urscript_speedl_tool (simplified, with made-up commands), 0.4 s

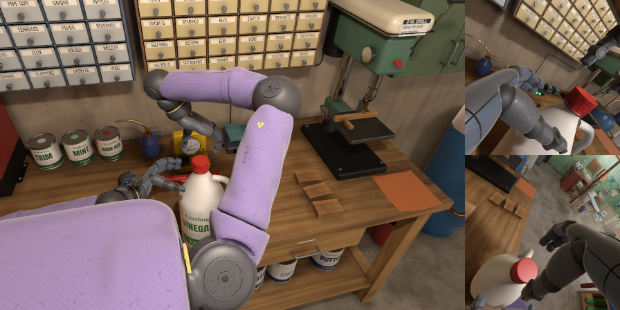R -67 524 655, -6 100 -1, 100 6 -6, 71, tips 16 -4 106, 26 83 107, 7 83 107. L -131 620 637, 93 26 25, 26 0 -96, 83, tips 17 11 104, 26 -92 107, 7 -92 107. Camera 918, 2 64 76, 100 -4 0

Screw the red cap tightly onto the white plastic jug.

right: speedl(in_tool([-0.003, -0.005, -0.075, -0.02, 0.00, -0.19]), a=5)
right: rq_move(39)
right: set_thumb([0.000, 0.000, 0.000])
right: set_index([0.000, 0.000, 0.000])
right: set_middle([0.000, 0.000, 0.000])
left: speedl(in_tool([-0.003, 0.000, -0.092, 0.00, 0.00, 0.00]), a=5)
left: rq_move(0)
left: set_thumb([0.000, 0.000, 0.000])
left: set_index([0.000, 0.000, 0.000])
left: set_middle([0.000, 0.000, 0.000])
